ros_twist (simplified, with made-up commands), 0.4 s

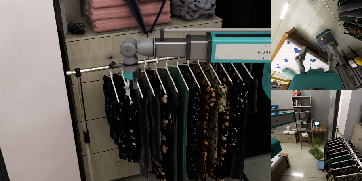R 675 -139 1241, 0 0 -100, -56 -83 0, 54. Camera 756 1137 1928, -7 -88 -47, -99 10 -4

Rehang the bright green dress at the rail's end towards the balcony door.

twist: {linear: {x: -0.167, y: -0.162, z: 0.000}, angular: {x: 0.00, y: -0.01, z: -0.41}}
gripper: {position: 0.054}
